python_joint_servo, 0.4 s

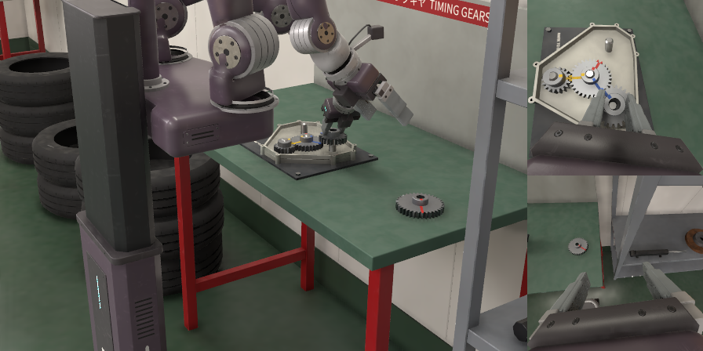R joints 63 -16 36 145 110 36 6, 277 -347 336, 67 -12 -73, 3 -98 18, 94. L joints -16 60 54 26 128 -54 128, 550 198 87, 17 62 -77, 97 -26 0, 37. Torso joints 889. Base. Camera -604 -1395 797, 46 79 -40, 86 -51 -1
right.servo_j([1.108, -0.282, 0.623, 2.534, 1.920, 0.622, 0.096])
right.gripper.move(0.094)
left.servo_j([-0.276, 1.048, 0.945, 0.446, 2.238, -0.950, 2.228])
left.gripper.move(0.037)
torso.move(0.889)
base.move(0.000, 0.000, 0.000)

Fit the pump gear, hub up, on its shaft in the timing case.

right.servo_j([1.109, -0.282, 0.624, 2.534, 1.920, 0.623, 0.095])
left.servo_j([-0.278, 1.084, 0.930, 0.431, 2.232, -0.946, 2.237])
left.gripper.move(0.026)
